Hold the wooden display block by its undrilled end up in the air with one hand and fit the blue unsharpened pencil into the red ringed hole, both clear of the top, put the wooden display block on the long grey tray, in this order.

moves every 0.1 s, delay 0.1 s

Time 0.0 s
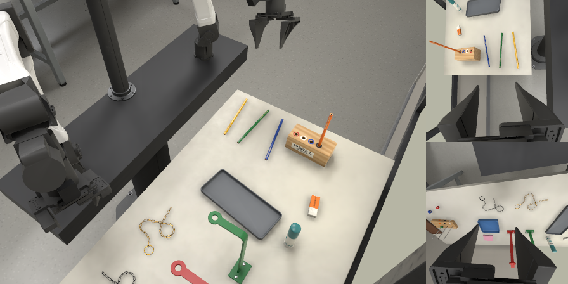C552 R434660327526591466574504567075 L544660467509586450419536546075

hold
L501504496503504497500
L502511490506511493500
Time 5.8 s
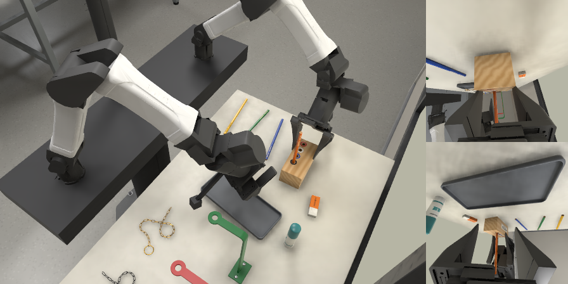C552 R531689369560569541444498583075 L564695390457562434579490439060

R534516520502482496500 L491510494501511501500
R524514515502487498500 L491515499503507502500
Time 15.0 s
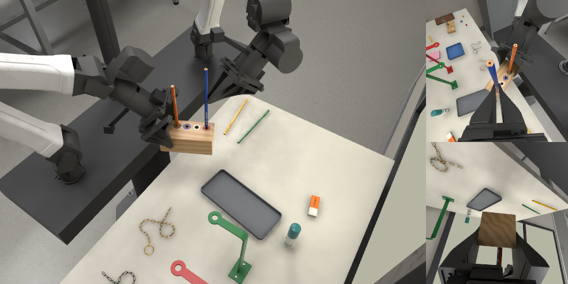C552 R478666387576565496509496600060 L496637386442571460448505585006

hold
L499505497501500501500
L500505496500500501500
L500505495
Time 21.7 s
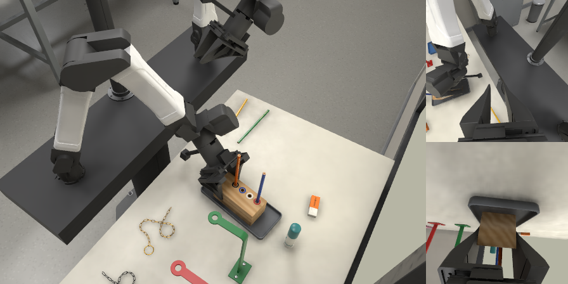C552 R514702368556568453567496574060 L491640426443572461448505586027

hold
hold
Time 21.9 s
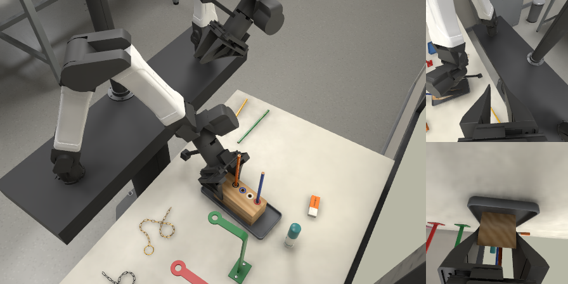C552 R514702368556568453567496574060 L491640426443572461448505586027

R500500500500500500500
hold
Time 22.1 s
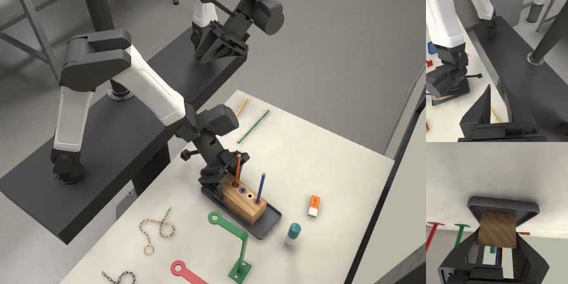C552 R514702368556568453567496574060 L491640426443572461448505586027

hold
hold
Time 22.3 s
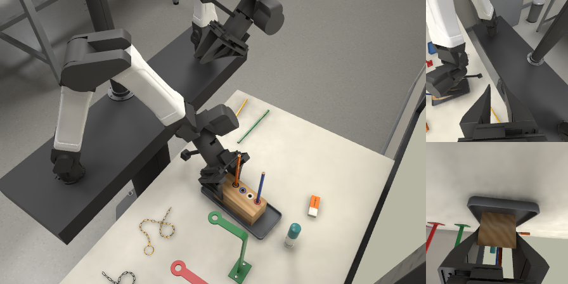C552 R514702368556568453567496574060 L491640426443572461448505586027

R500500500
hold
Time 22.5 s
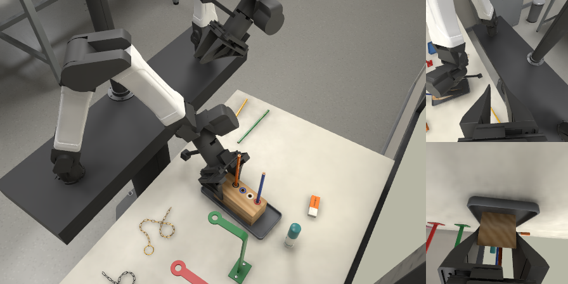C552 R514702368556568453567496574060 L491640426443572461448505586027

L499499502
hold
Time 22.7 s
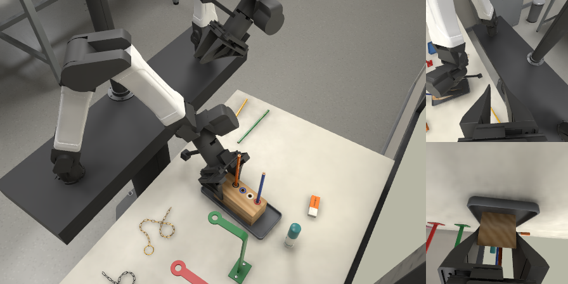C552 R514702367556568453567496574060 L491640426443572461448505586027

R500500500500500500515
hold
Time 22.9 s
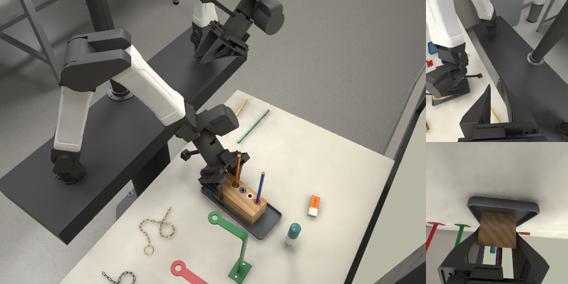C552 R514702368556568453567496574060 L491640426443572461448505586027

R500500501
hold
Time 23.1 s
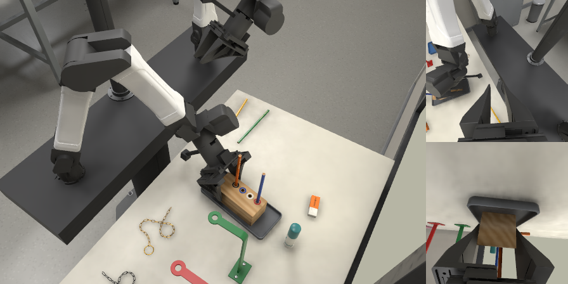C552 R514702367556568453567496574075 L491640426443572461448505586027

hold
R498491502499500501500
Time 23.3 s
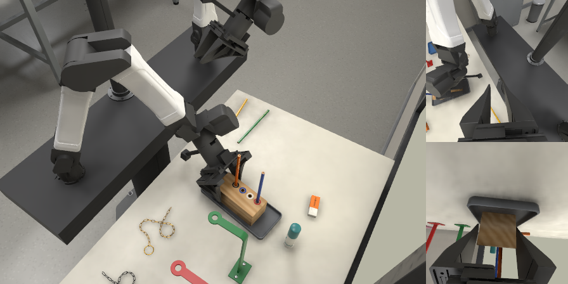C552 R514702368556568453567496574075 L491640426443572461448505586027

R496476507500501500500
R494461510500501498500
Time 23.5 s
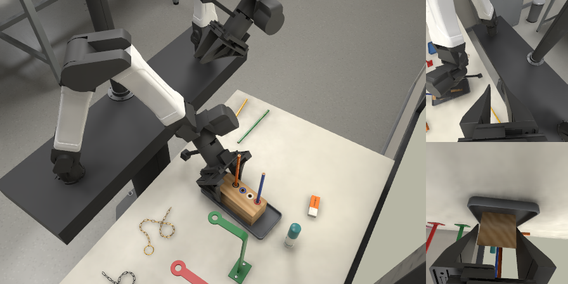C552 R513701368555569453567497574075 L491640426443572461448505586027

R496451512501501495500
R496449511
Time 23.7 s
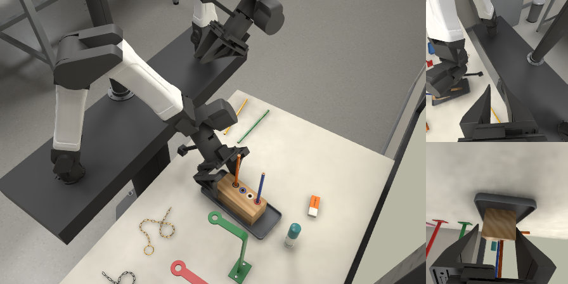C552 R511697369555569453567497574075 L491640426443572461448505586027

R495453510
R495465507
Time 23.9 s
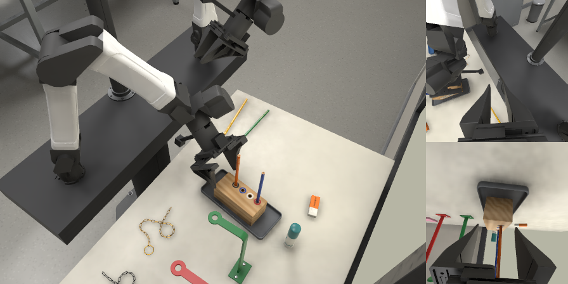C552 R510686372556568453567495574075 L491640426443572461448505586027

R497479504
hold
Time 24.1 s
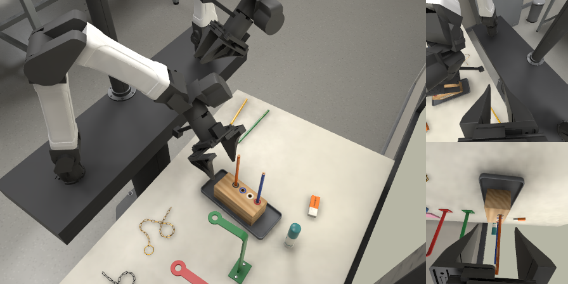C552 R509682373556568453567495574075 L491640426443572461448505586027

hold
hold
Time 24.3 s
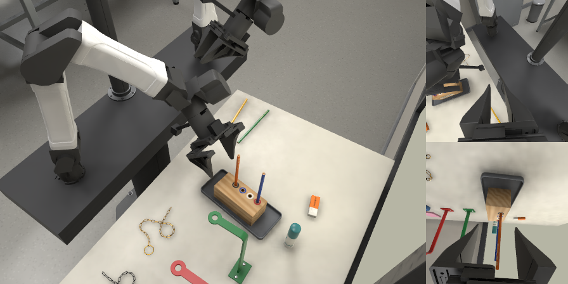C552 R508681373556568453567495574075 L491640426443572461448505586027

hold
hold
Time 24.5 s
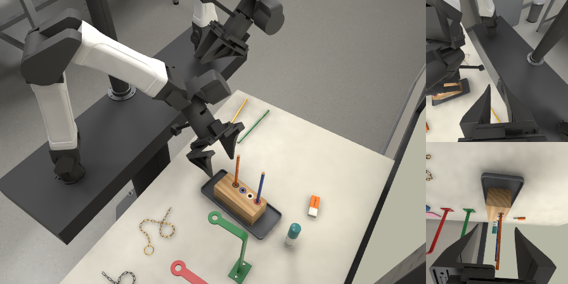C552 R508681373556568453567495574075 L491640426443572461448505586027

hold
hold
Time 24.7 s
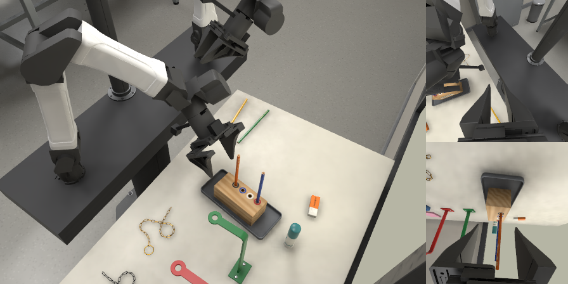C552 R508681373556568453567495574075 L491640426443572461448505586027

hold
hold
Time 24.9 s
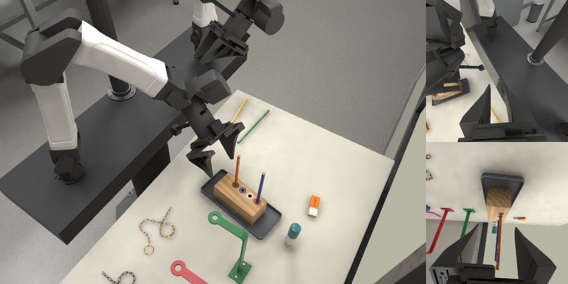C552 R508681373556568453567495574075 L491640426443572461448505586027

hold
hold
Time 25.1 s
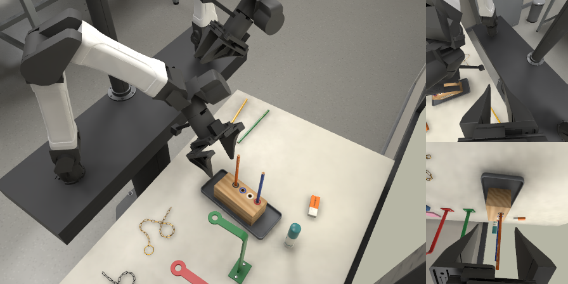C552 R508681373556568453567495574075 L491640426443572461448505586027

hold
hold
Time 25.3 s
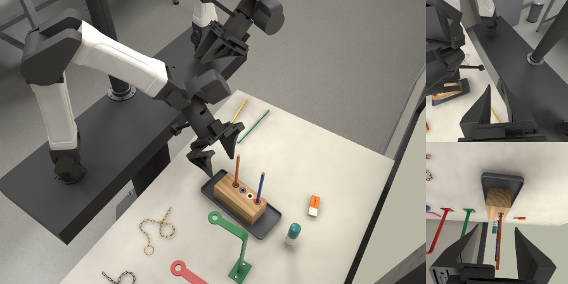C552 R508681373556568453567495574075 L491640426443572461448505586027

hold
hold
